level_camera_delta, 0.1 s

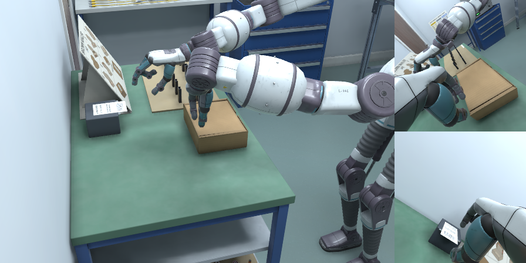R -182 630 1257, -54 83 -14, -80 -56 -22, 37, tips 21 19 153, 22 98 154, 8 54 93. L 6 638 1055, -1 100 3, 24 3 -97, 22, tips 22 -37 153, 33 -79 155, 9 -79 154. Base. Camera 1656, 0 55 84, 100 0 0

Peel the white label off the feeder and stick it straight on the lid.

R494519497499500505495t500505500i500495500m500500498 L500500500500500500499t500500500i500500500m500500500 B500500500
